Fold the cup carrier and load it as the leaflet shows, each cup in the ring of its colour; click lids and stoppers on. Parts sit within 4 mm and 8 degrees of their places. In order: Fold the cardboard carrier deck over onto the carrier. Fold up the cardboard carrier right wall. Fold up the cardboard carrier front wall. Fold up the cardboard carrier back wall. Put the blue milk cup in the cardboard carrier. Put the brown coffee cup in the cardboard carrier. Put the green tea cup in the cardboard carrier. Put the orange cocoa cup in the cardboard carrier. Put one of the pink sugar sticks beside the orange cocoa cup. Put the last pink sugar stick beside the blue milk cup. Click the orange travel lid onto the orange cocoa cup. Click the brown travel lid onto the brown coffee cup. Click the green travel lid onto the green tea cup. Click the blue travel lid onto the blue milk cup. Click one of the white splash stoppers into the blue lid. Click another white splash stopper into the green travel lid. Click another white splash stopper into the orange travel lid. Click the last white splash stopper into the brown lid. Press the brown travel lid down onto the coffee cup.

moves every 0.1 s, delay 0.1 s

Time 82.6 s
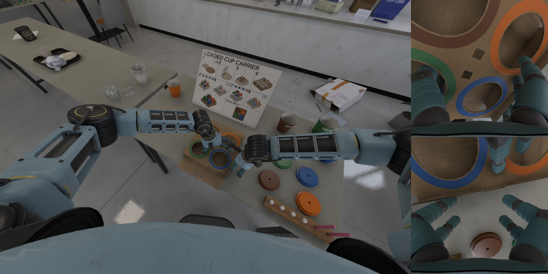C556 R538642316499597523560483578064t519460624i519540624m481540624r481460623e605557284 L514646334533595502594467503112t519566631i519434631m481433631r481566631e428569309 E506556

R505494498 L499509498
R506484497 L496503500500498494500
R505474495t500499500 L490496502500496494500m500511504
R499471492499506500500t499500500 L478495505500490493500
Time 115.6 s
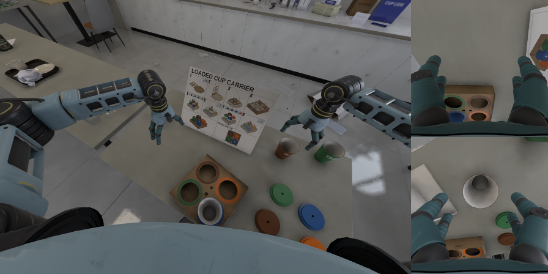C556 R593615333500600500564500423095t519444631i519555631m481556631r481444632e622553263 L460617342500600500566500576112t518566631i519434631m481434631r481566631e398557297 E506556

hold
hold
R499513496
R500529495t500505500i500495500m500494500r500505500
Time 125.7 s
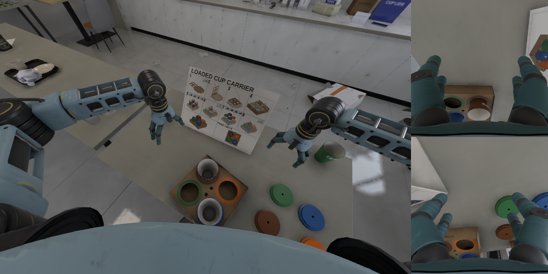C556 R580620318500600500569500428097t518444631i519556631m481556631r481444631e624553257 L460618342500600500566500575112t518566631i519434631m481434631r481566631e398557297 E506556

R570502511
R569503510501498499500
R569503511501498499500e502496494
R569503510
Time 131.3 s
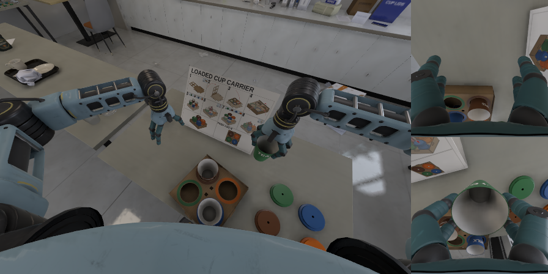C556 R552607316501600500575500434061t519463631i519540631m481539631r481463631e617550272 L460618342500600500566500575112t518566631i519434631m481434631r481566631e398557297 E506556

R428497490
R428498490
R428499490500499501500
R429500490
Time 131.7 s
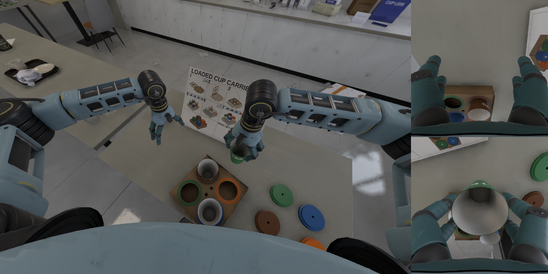C556 R528606313501600500576500435061t519463631i519540631m481539631r481463631e603551287 L460618342500600500566500575112t518566631i519434631m481434631r481566631e399557297 E506556

R429500489
R429500490
R431499490
R437499491501499501500
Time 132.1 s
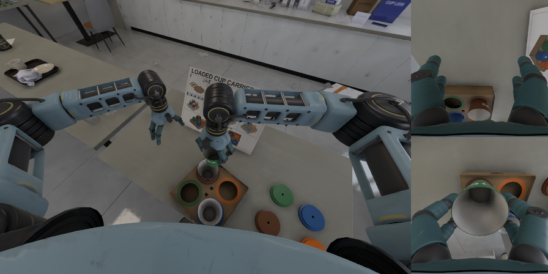C556 R505606310501600500576499435061t519463631i519540631m481539631r481463631e583552298 L460618342500600500566500575112t518566631i519434631m481434631r481566631e399557297 E506556

R446499492
R465500494
R483500497
hold
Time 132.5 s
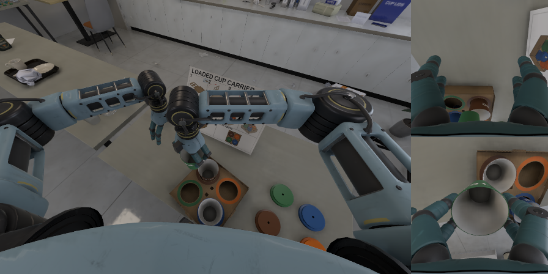C556 R488606307501600500577500436061t519463631i519540631m481539631r481463631e565552302 L460618342500600500566500575112t518566631i519434631m481434631r481566631e399557297 E506556

hold
R501499499
hold
hold
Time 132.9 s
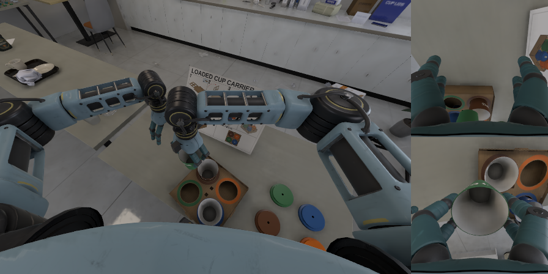C556 R487606307500600500577500436061t519463631i519540631m481539631r481463631e564552302 L460618342500600500566500575112t518566631i519434631m481434631r481566631e399557297 E506556

hold
R503500499
hold
hold
hold
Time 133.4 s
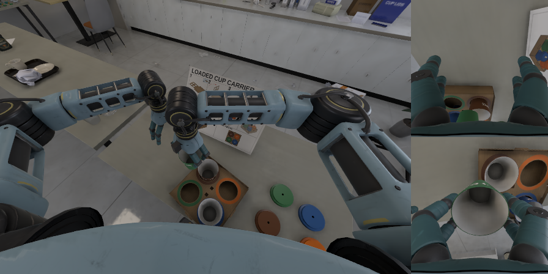C556 R488606307500600501577501436061t519463631i519540631m481539631r481463631e564552302 L460618342500600500566500575112t518566631i519434631m481434631r481566631e399557297 E506556

hold
B499501498
B497505490
B493510479
R500499498 B490517467
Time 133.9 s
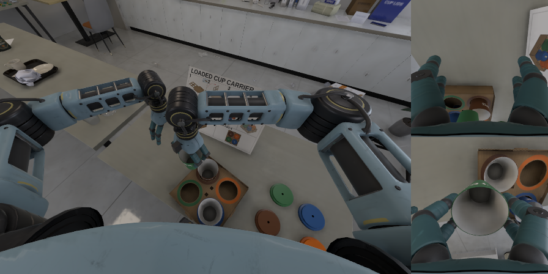C556 R488606307500600500577501436061t519463631i519540631m481539631r481463631e564552301 L460618341500600500566500575112t518566631i519434631m481434631r481566631e398557296 E506556

B487522457
B484527446
B481531438
B479535430
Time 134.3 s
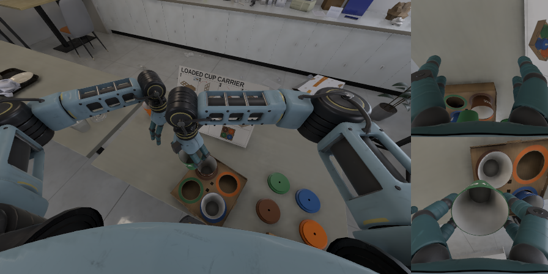C556 R488606307500600501577501436061t519463631i519540631m481539631r481463631e564552302 L460618341500600500566500575112t518566631i519434631m481434631r481566631e398557296 E506556

B478539425
B477541420
B477542417
B477543416
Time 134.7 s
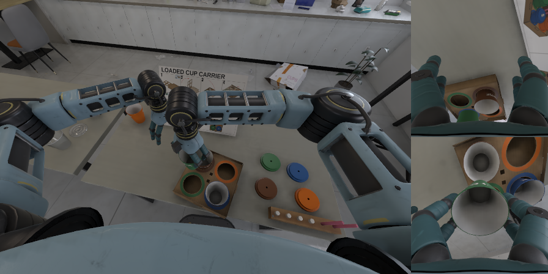C556 R488606307500600501577501436061t519463631i519540631m481539631r481463631e564552302 L460618342500600500566500575112t518566631i519434631m481434631r481566631e398557297 E506556

B477543417
B477542419
B477539422
B479537427
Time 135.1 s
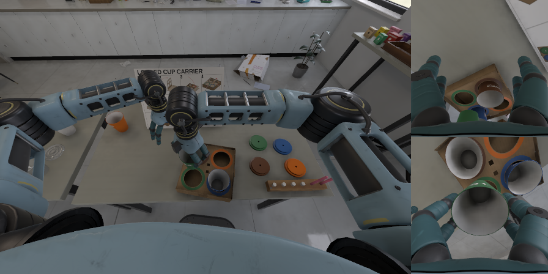C556 R488606307500600500577501436061t519463631i519540631m481539631r481463631e564552302 L460618342500600500566500575112t518566631i519434631m481434631r481566631e399557297 E506556

B481533434
B483529443
B486524452
B489519462
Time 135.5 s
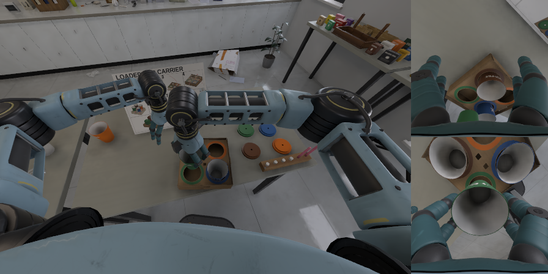C556 R488606308500600501577501436061t519463631i519540631m481539631r481463631e565552302 L461618342500600500566500575112t518566631i519434631m481434631r481566631e399557297 E506556

B492513473
B495507485
hold
hold
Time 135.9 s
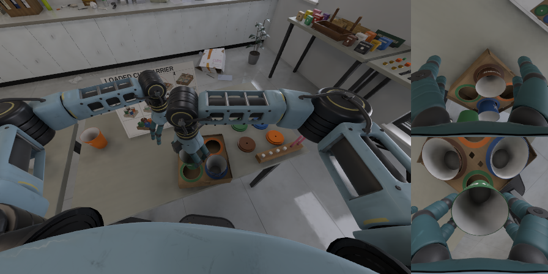C556 R488606307500600500577500436061t519463631i519540631m481539631r481463631e565552302 L461618342500600500566500575112t518566631i519434631m481434631r481566631e400557297 E506556

hold
hold
hold
R493511496
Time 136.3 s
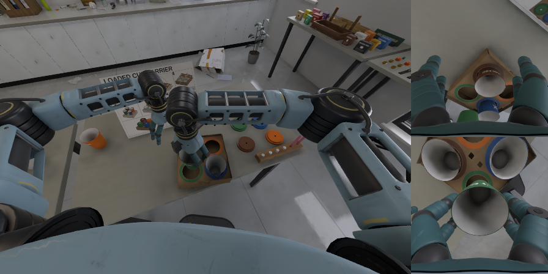C556 R488606307500600500577500436061t519463631i519540631m481539631r481463631e564552301 L460618342500600500566500575112t518566631i519434631m481434631r481566631e399557296 E506556

R488525495
R488541495
R493550497
R498554498
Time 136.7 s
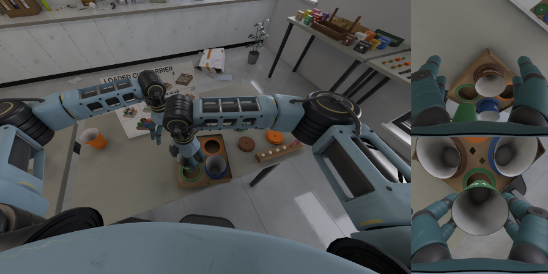C556 R485613307500600500577500436061t519463631i519540631m481539631r481463631e561555302 L460618342500600500566500575112t518566631i519434631m481434631r481566631e399557297 E506556

R501553499
R502545498
R502534498
R501520499
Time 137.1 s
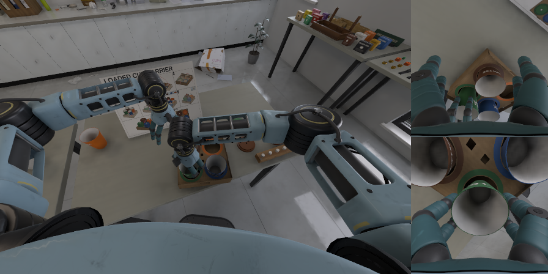C556 R484630306500600500577500436061t519463631i519540631m481539631r481463631e559563300 L460618342500600500566500575112t518566631i519434631m481434631r481566631e399557297 E506556

hold
R501502499
hold
hold
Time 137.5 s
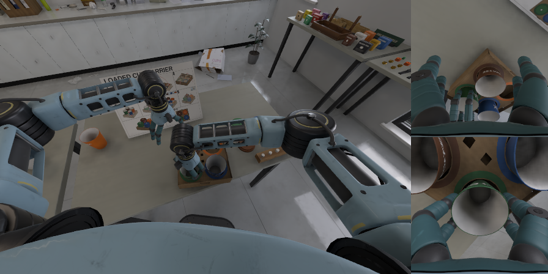C556 R484635306500600500577500436061t519463631i519540631m481539631r481463631e559565300 L460618342500600500566500575112t518566631i519434631m481434631r481566631e399557297 E506556

hold
Rt500504500i500493500m500493500r500506500 L484499500t500495500i500505500m500506500r500495500
R501498499t500501500i500498500m500498500r500502500 L465499500
R500493499t500499500i500501500m500501500r500499500 L446499501i500505500m500505500
R500486498t500497500i500503500m500503500r500497500 L436499501500499500500t500496500i500504500m500505500r500496500
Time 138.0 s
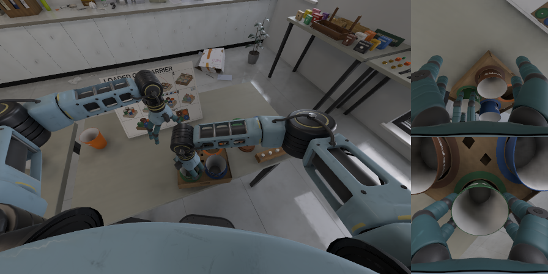C556 R484635306500600500577501436062t519462631i519540631m481539631r481462631e559565299 L456618342500600500566500575108t518562632i519438631m481438631r481562632e396556294 E506556

R500480498t500495500i500505500m500505500r500495500 L432500501t500496500i500504500m500504500r500496500
R502476499t500490500i500509500m500509500r500490500 L430500502t500496500i500504500
R509472498t500492500i500507500m500507500r500492500 L430501502t500497500i500506501m500507501r500494501
R518470495t500496500i500504500m500504500 L430501502500499501500t500485502i500524502m500525502r500476502
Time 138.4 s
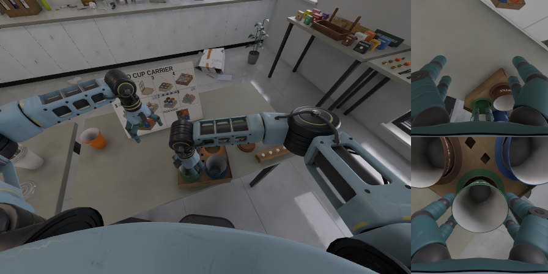C556 R484630306500600501577501436073t519456631i519545631m481544631r481457631e560563300 L435618343501600500565500576098t518557632i519443631m481443631r481558632e387554283 E506556

R534474491i500499500m500501500r500498500 L431502501t500496500i500507501m500508501r500493501
R548481487i500499500 L431502501t500503499i500495499m500493499r500505499
R559488485 L431503501i500488498m500486498r500512498
R563492484 L431504502500499501500
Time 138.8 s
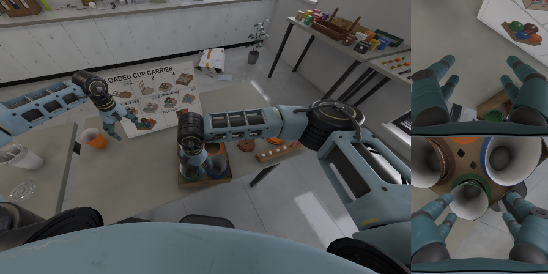C556 R493621304499600501577501436080t519452631i519548631m481548631r481452631e570558300 L411619343500600500565500576082t518551632i519453633m481454633r481548633e381553274 E506556

R564495484499500499500 L430505502
R564495484 L430506502
R564495484 L431506501501499500500
R562495484 L435507501
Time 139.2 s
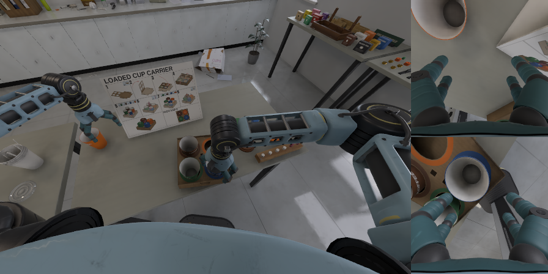C556 R513619300499600501577501436080t519452631i519548631m481548631r481452631e590556295 L387621344501600499564500577095t518556631i519445631m481444631r481556632e379552270 E506556

R557496485 L444505501501499501500
R548497486 L455504501
R532498490 L472503501
L486501500
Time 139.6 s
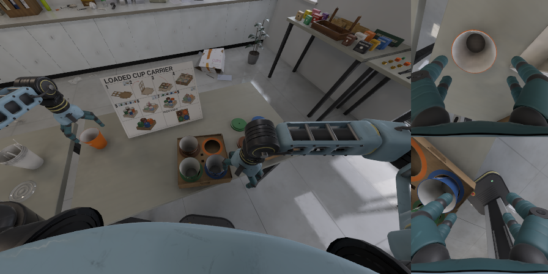C556 R532617295499600501577501436080t519452631i519548631m481548631r481452631e608554283 L367623345501600500563500578095t518556631i519444631m481444631r481556632e379553271 E506556

R506500498
hold
hold
L502499499
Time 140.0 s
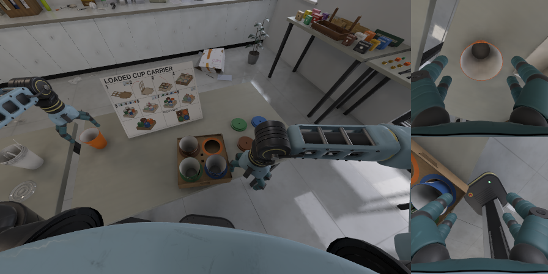C556 R536617294500600500577500436080t519452631i519548631m481548631r481452631e611554279 L364623345500600500563500578095t518556631i519444631m481444631r481556632e380553271 E506556

hold
hold
R502500499 L503499499
L503498500
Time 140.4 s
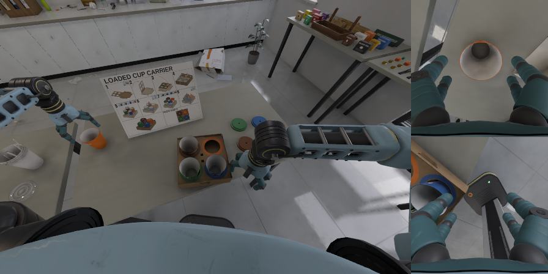C556 R536617294500600500577500436080t519452631i519548631m481548631r481452631e611554279 L364623345500600500563500578095t518556631i519444631m481444631r481556632e379553271 E506556

hold
L502498499
hold
hold
L501499499
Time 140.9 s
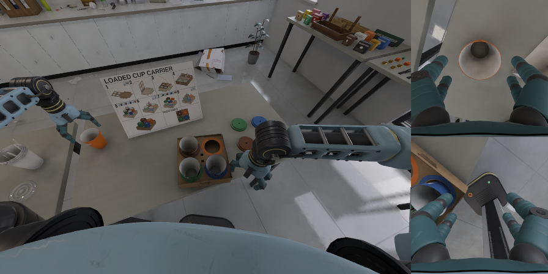C556 R536617294500600500577500436080t519452631i519548631m481548631r481452631e611554279 L364623345500600500563500578095t518556631i519444631m481444631r481556632e379553271 E506556

L501503499t500492500i500507500m500508500r500493500
L502517499t500488500i500511500m500512500r500490500
L502530499t500489500i500511500m500512500r500490500e504505509
L502535499t500489500i500511500m500512500r500490500
L500530499t500488500i500511500m500512500r500490500
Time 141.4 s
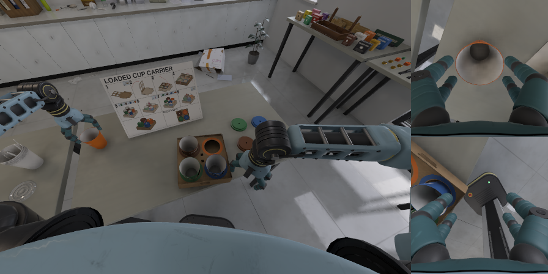C556 R536617294500600500577500436080t519452631i519548631m481548631r481452631e611553279 L365629345500600500563500578074t518544631i519454631m481455631r481547632e380554273 E506556

L500518499t500499500i500500499m500501500r500501500
L501509498t500499500i500504500m500506500r500497500
Lt500496500i500508500m500511500r500492500
hold
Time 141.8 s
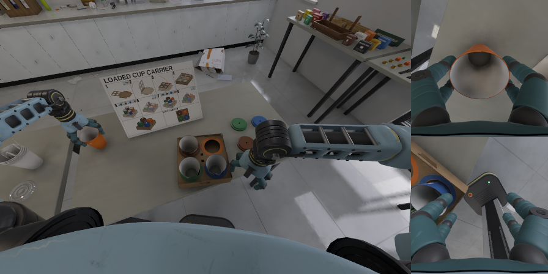C556 R536617294500600500577500436080t519452631i519548631m481548631r481452631e611553279 L365635345500600500563500578066t519541631i519459631m481459631r481543632e381555274 E506556

Lt500492499i500510499m500512499r500489499
Lt500492499
hold
hold
hold
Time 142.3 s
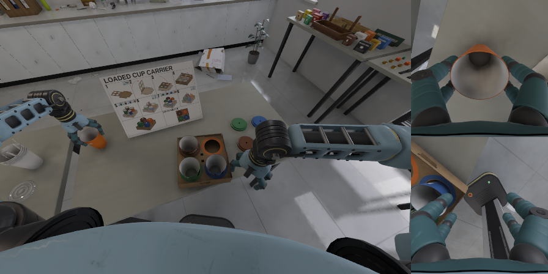C556 R536617294500600500577500436080t519452631i519548631m481548631r481452631e611553279 L365635345500600500563500578060t519538631i519462631m481461631r481540631e381555274 E506556

hold
hold
L500498499
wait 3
L501489499
L502479499
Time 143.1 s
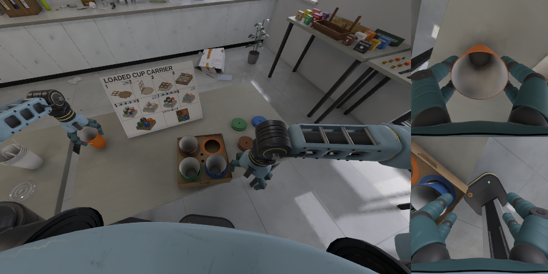C556 R536617294500600500577500436080t519452631i519548631m481548631r481452631e611553279 L364635345500600500563500578059t519538631i519462631m481462631r481540631e381555274 E506556

R501500499 L510469498
L521466497
L538468496
L553472496
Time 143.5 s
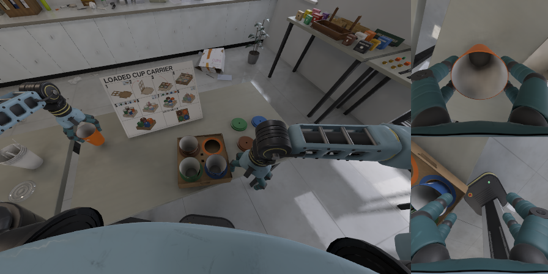C556 R537617294500600500577500436080t519452631i519548631m481548631r481452631e611553279 L368626345500600500563500578059t519538631i519462631m481462631r481540631e380553271 E506556

L562477495
L567480495
L568482495
L569483495
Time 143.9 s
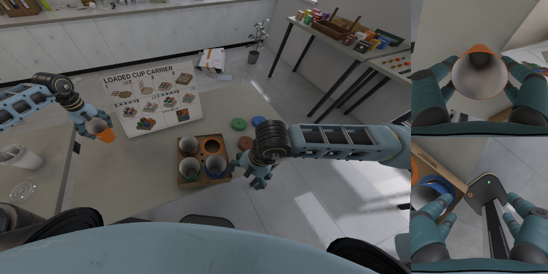C556 R536617294500600500577500436080t519452631i519548631m481548631r481452631e611553279 L388618344499600500563500578059t519538631i519462631m481462631r481540631e378551269 E506556

L569484494
L569484494
L569485494
L569485494
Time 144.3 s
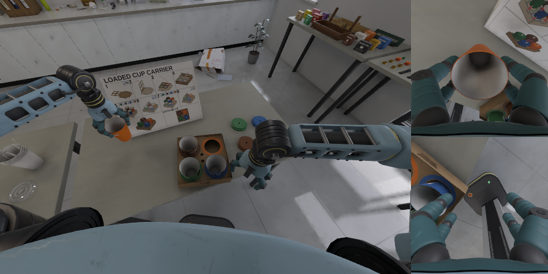C556 R536617294500600500577500436080t519452631i519548631m481548631r481452631e611553279 L410613343499600500563500578059t519538631i519462631m481462631r481540631e379551272 E506556

L569487495e515500528
L569488494
L569489495
L569490494
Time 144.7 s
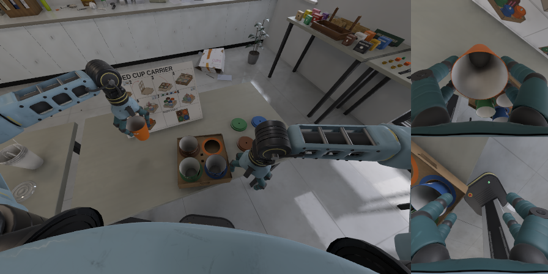C556 R536617294500600500577500436080t519452631i519548631m481548631r481452631e611554279 L432610341499600500563500578059t519538631i519462631m481462631r481540631e384552280 E506556

L569491494
L569492494500500499500
L569494494
L569495494
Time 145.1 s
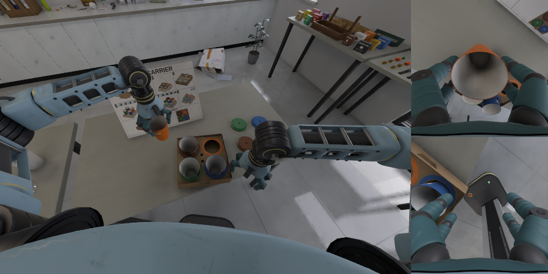C556 R536617294500600500577500436080t519452631i519548631m481548631r481452631e611554279 L455607340499600500563500578059t519538631i519462631m481462631r481539631e393553292 E506556

L569496494e547501534
L569496494e549499531
L569496494
L569497494
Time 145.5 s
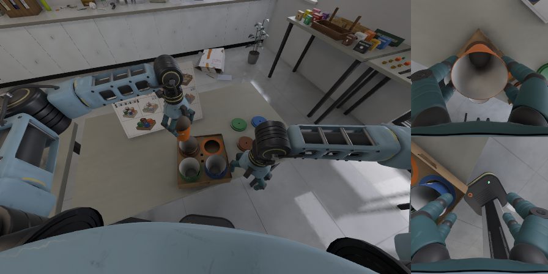C556 R536617294500600500577500436080t519452631i519548631m481548631r481452631e611554279 L478606338499600500563501578059t519538631i519462631m481462631r481539631e407553303 E506556

L567499494
L563502495
L551507496
L538512496
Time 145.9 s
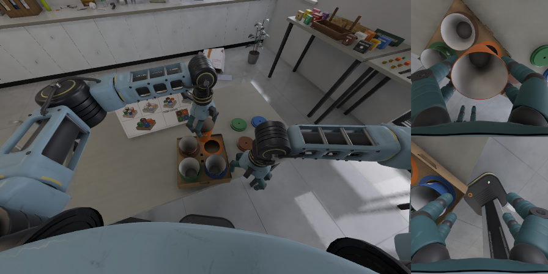C556 R536617294500600500577500436080t519452631i519548631m481548631r481452631e610554279 L500606337499600500563501578059t519538631i519462631m481462631r481539631e426554311 E506556

L521511497
L509507498
hold
hold
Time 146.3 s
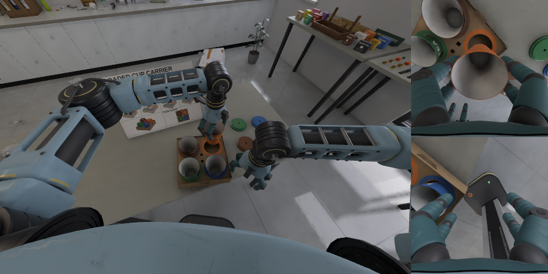C556 R536617294500600500577500436080t519452631i519548631m481548631r481452631e610554279 L508609336500600500563500578059t519538631i519462631m481462631r481539631e435555312 E506556

hold
hold
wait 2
L497500500
hold
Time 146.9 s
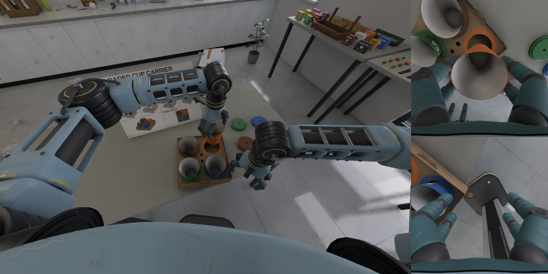C556 R536617294500600500577500436080t519452631i519548631m481548631r481452631e610554279 L508609336500600500563500578059t519538631i519462631m481462631r481539631e435555312 E506556

hold
hold
hold
L499513499
L498528499
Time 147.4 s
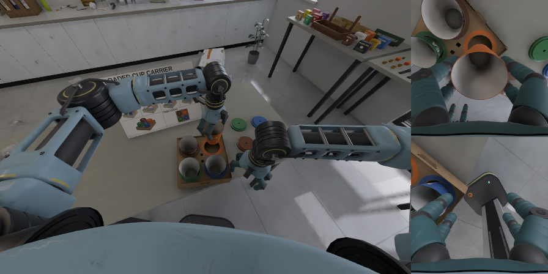C556 R536617294500600500577500436080t519452631i519548631m481548631r481452631e610554279 L507609337500600500563500578059t519538631i519462631m481462631r481539631e434555312 E506556

L498542500
L499547500
L499547499
L499544498
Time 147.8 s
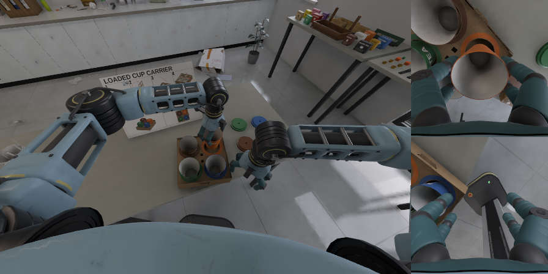C556 R536617294500600500577500436080t519452631i519548631m481548631r481452631e611554279 L507622337500600500563500578059t519538631i519462631m481462631r481539631e435560312 E506556

L499536498
L499527499
L500516499
hold
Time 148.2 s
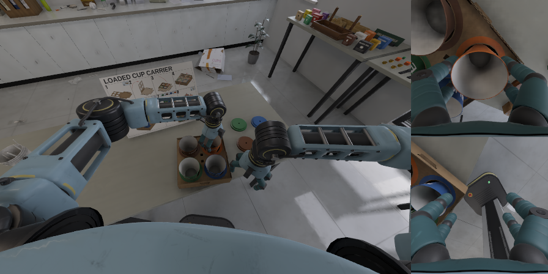C556 R536617294500600500577500436080t519452631i519548631m481548631r481452631e610554279 L507634337500600500563500578059t519538631i519462631m481462631r481539631e436566310 E506556

hold
L499499499
hold
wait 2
R512499507t500513500i500488500m500488500r500511500 Lt500497500i500504500m500505500r500496500
